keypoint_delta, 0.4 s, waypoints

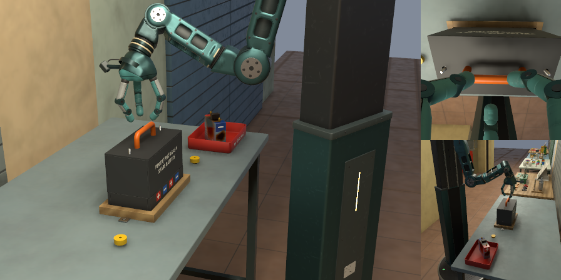R -176 434 1366, 4 100 -3, 74 0 68, 47, tips 0 -32 152, 27 16 152, -27 16 152. Base. Camera 1450, 0 35 94, 100 0 0

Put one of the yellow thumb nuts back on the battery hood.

R486501366504501503492501502t500500500i500500500m499500500 B500500500
